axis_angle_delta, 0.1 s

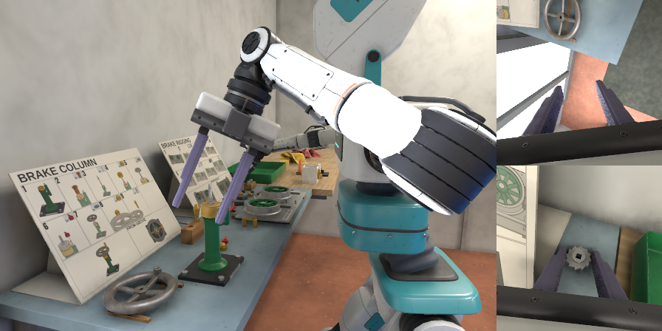R 612 -679 839, 74 3 -67, 4 -100 -1, 45. L 389 405 1059, 38 18 -91, -88 -22 -41, 60. Camera 226 901 1219, 17 -97 -18, -99 -17 -1

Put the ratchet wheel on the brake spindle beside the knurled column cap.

right position: -2.1 -0.1 2.9; rotation: 0.04 -0.58 -0.81 0.2; gripper: 3.5
left position: 0.0 0.0 0.0
